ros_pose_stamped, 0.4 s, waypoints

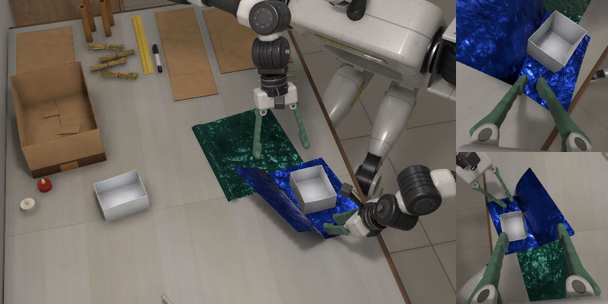R 573 -2 180, 27 30 -91, 74 -67 0, 111. L 603 180 20, -13 -61 -79, -98 20 0, 22. Camera 1562 523 1422, -55 -38 -75, -55 84 -3
right_pose: {position: {x: 0.5733, y: -0.0016, z: 0.1796}, orientation: {x: -0.895, y: -0.395, z: -0.190, w: 0.087}}
right_gripper: {position: 0.1110}
left_pose: {position: {x: 0.6025, y: 0.1797, z: 0.0199}, orientation: {x: 0.596, y: -0.733, z: 0.206, w: 0.254}}
left_gripper: {position: 0.0224}

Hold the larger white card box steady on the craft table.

right_pose: {position: {x: 0.5732, y: -0.0020, z: 0.1790}, orientation: {x: -0.895, y: -0.395, z: -0.190, w: 0.087}}
left_pose: {position: {x: 0.6383, y: 0.1487, z: 0.0164}, orientation: {x: 0.614, y: -0.719, z: 0.210, w: 0.249}}
left_gripper: {position: 0.0225}
